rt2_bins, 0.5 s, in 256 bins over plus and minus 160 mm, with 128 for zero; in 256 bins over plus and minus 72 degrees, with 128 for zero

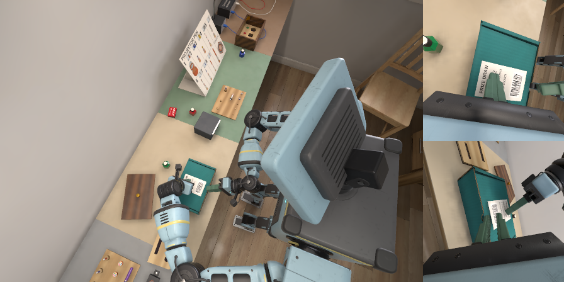R 360 80 106, 80 35 -50, 53 1 85, 14. L 474 85 93, -13 -42 -90, -99 -1 14, 0. Base. Camera 324 228 1098, 11 -36 -93, -93 -37 3

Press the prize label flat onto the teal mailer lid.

0 118 78 159 128 147 128 222 109 128 140 129 128 128 255 128 128 128
